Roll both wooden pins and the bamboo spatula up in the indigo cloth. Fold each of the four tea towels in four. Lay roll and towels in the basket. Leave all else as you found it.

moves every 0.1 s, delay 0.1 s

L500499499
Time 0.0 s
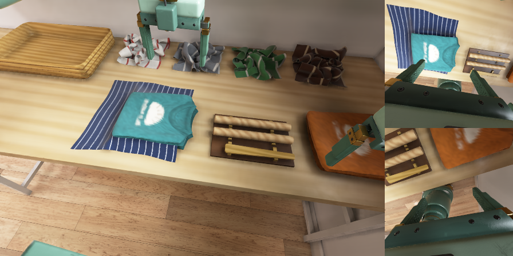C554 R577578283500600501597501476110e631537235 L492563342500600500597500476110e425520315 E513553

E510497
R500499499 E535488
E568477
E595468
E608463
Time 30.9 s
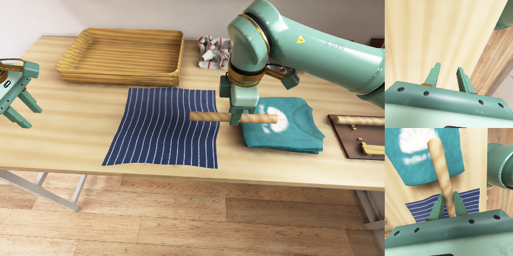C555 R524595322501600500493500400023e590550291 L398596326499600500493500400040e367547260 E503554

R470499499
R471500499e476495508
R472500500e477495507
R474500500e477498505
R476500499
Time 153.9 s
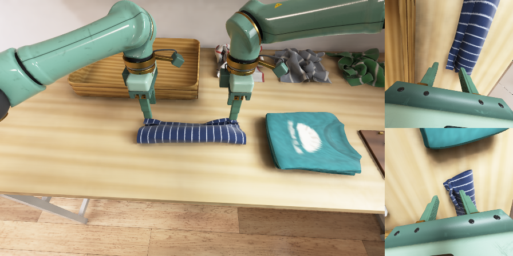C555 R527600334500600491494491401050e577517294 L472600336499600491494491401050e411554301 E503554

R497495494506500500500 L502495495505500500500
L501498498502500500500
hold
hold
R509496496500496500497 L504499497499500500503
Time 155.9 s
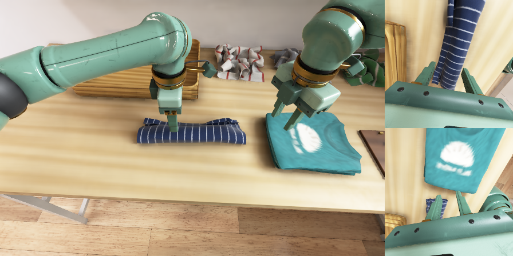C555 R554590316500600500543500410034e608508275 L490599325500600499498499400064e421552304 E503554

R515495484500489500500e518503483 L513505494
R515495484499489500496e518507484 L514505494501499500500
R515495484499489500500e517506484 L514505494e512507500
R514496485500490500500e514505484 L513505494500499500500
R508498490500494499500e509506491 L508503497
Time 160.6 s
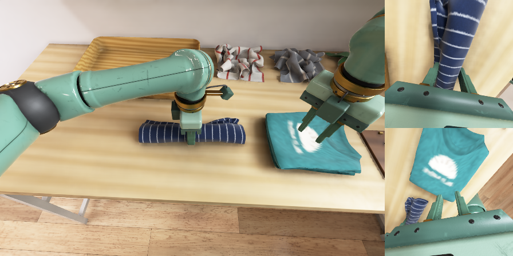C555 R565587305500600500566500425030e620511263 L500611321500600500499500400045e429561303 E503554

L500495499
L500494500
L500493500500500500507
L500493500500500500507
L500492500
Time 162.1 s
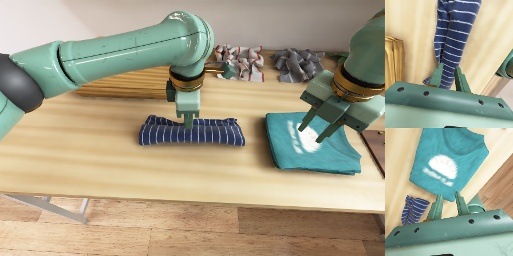C555 R565587305500600500566500425030e620511263 L499597322500600500499500400028e428550306 E503554

L500500499500500500497
hold
L500499500500500500497
hold
L500499500500500500497
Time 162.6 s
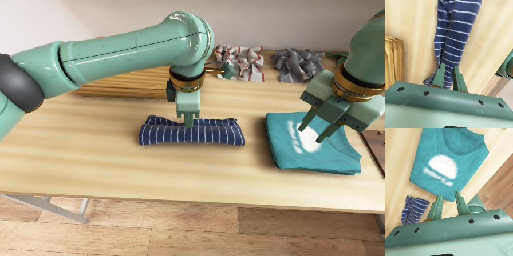C555 R565587305500600500566500425030e620511263 L499597322500600500499500400019e428550306 E503554

L500502498500500500517
L499506496
L498509495500501500527
L498510496
L499510497500501500515
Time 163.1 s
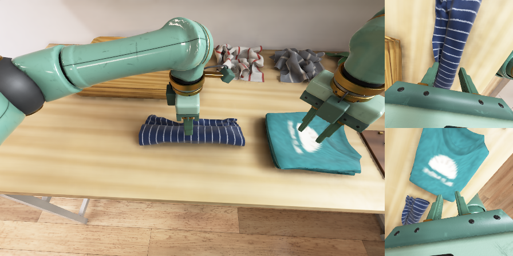C555 R565587305500600500566500425030e620511263 L498599321500600500498500400051e427552305 E503554

L499510497
L499509498
L500509499
L500509499
L500508499500501500500
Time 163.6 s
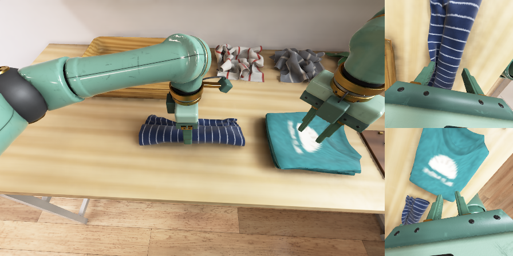C555 R565587305500600500566500425030e620511263 L498605320500600500497500400066e427556304 E503554

L500507500
L500507500
L500506499
L500505499
L500505499
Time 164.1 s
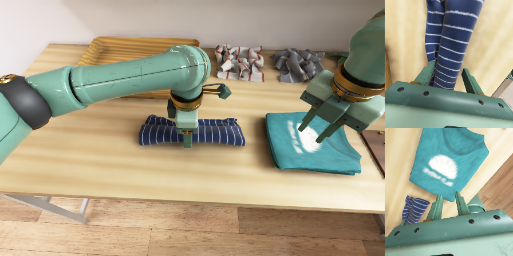C555 R565587305500600500566500425030e620511263 L498609320500600500497500400066e427559303 E503554

L500504499
L499503500
L499503500
L500503500
L500502500
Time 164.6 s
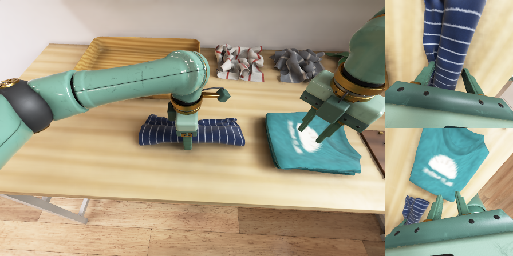C555 R565587305500600500566500425030e620511263 L498612320500600500496500400066e427561303 E503554

L500501499
hold
hold
hold
L500499500500500500497
L500499501
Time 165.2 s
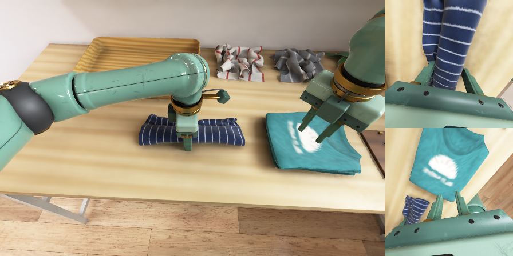C555 R565587305500600500566500425030e620511263 L498613320500600500496500400066e427561303 E503554

L500500501500500500497
L500500500
hold
L500499499
hold
hold
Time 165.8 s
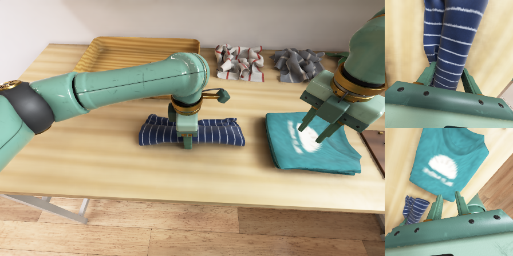C555 R565587305500600500566500425030e620511263 L498613320500600500496500400060e427561303 E503554

L500500500500500500497
hold
L500499499500500500497
hold
hold
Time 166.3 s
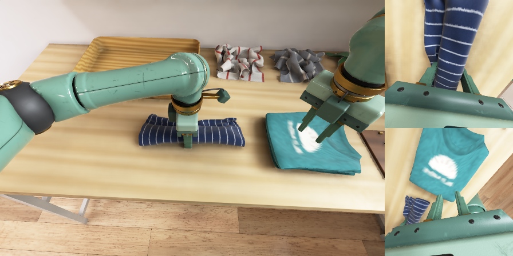C555 R565587305500600500566500425030e620511263 L498613320500600500497500400054e427561303 E503554

hold
hold
L500500499500500500497
hold
L500499500500500500497
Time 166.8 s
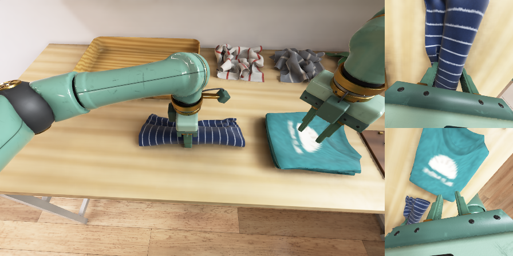C555 R565587305500600500566500425030e620511263 L498613320500600500497500400051e427561303 E503554

L500499500
hold
hold
hold
hold
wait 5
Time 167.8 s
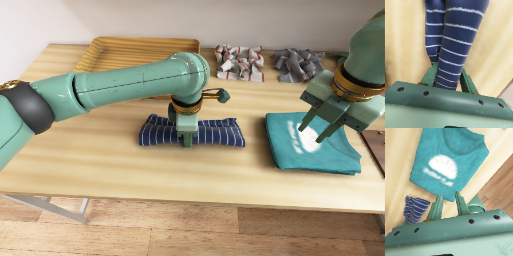C555 R565587305500600500566500425030e620511263 L498613320500600500497500400050e427561303 E503554

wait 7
L500497499
L500495499
L499495500
L499495500
L500495499
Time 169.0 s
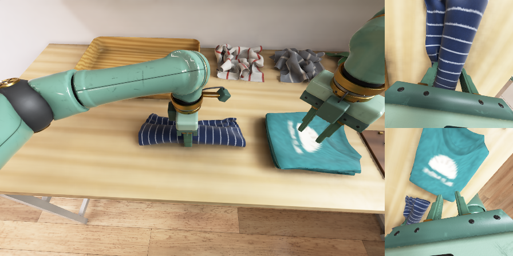C555 R565587305500600500566500425030e620511263 L498611320500600500497500400050e427560303 E503554

L500495499
hold
L500498500500500500497
hold
hold
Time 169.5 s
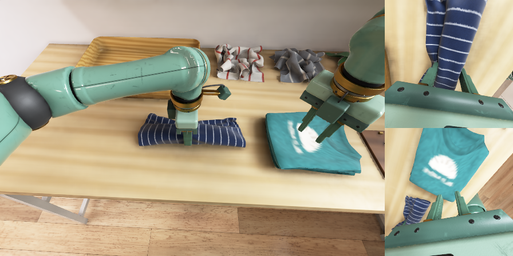C555 R565587305500600500566500425030e620511263 L498610320500600500497500400048e427559303 E503554

hold
hold
hold
hold
hold
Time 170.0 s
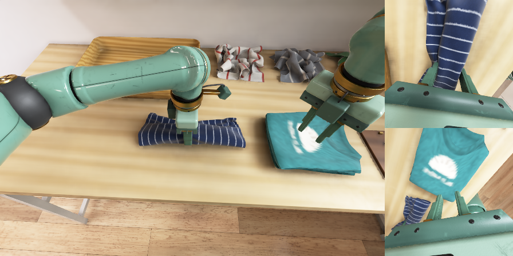C555 R565587305500600500566500425030e620511263 L498610320500600500497500400049e427559303 E503554

hold
hold
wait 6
L500498499
L500495499
L500494500
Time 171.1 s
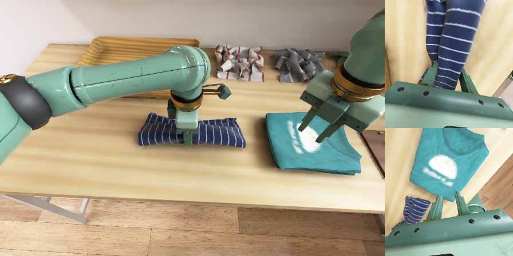C555 R565587305500600500566500425030e620511263 L498609320500600500497500400049e427559303 E503554

L500494500
L500493499
L500493499
hold
L500498500
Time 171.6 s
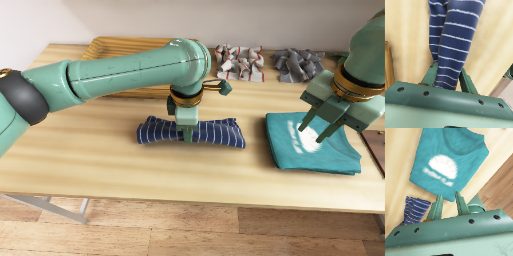C555 R565587305500600500566500425030e620511263 L498606320500600500497500400048e427557304 E503554

hold
hold
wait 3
R490502502499506503507
R479505505498512507513 L500500499
R476507507497513508500 L500501499
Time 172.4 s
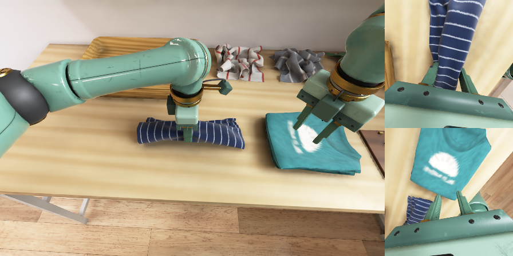C555 R562587306497600499561501421043e620512264 L498606320500600500497500400048e427556304 E503554

R476507507497514508507 L500502499
R476506506498514508500
R476506507498514508506 L499501500
R476506507498513508500 L499501500
R475506507498513508507 L500501500
